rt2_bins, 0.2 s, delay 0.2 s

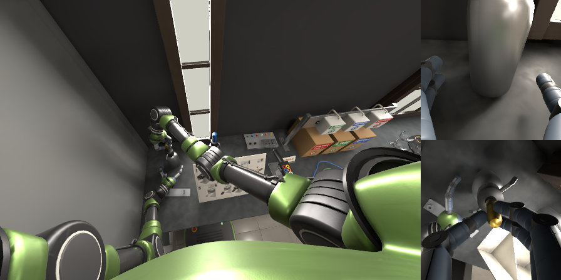R 568 178 261, 6 -7 -100, 64 -76 9, 9, tips 0 -13 144, 12 12 146, -12 15 146. L 520 186 59, 96 -16 -23, -16 -99 0, 120, tips 0 69 145, 12 -68 147, -12 -68 147. Base. Camera 103 -11 974, 54 -10 -84, -17 -99 0

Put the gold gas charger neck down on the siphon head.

0 128 128 129 128 128 128 181 128 121 129 128 135 129 128 134 128 128 128 128 128 128 128 13 128 128 128 128 128 128 128 128 128 128 128 128
